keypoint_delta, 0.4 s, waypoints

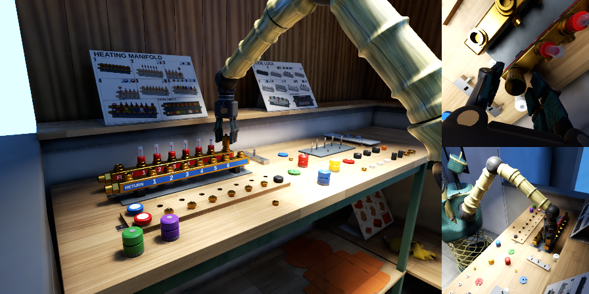R 21 221 1020, 0 100 0, -90 0 45, 49. Base. Camera 1218, 0 25 97, 100 0 0

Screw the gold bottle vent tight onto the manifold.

R500500500456501522544500478 B500500500
